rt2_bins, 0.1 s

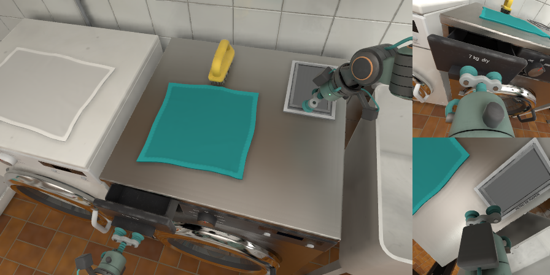R 737 -375 929, 43 16 -89, 35 -94 1, 40. L 713 178 795, 68 -67 -31, -70 -72 0, 40. Camera 441 45 1499, 50 -20 -84, -48 -87 -8

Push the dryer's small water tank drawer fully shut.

0 128 128 128 128 128 128 0 134 122 128 128 128 128 0
